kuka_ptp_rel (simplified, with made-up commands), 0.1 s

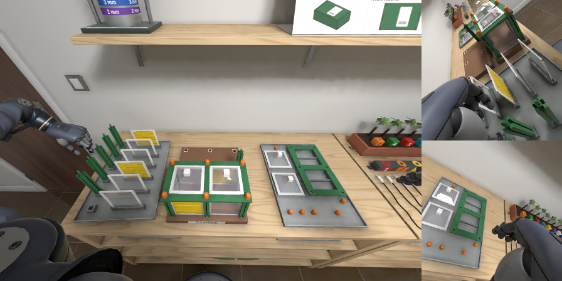R joints 44 98 -33 131 79 -65 41, 421 -370 350, 0 0 -100, 100 0 0, 96, tips 15 -12 123, 21 106 124, 4 106 125, -13 107 122, -28 104 102. L joints 69 87 -80 52 132 -91 -108, 368 642 220, 0 0 -100, -35 94 0, 23, tips 15 -21 124, 15 -74 126, 6 -43 74, -10 -40 66, -21 -39 60. Torso joints 836. Base. Head 18 44. Camera 128 25 692, 68 22 -70, 31 -95 0

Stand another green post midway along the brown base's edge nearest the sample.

L: PTP_REL {A1 -0.34, A2 -0.08, A3 -0.16, A4 -0.09, A5 0.27, A6 0.30, A7 -0.29}
L: GRIP(22.2)
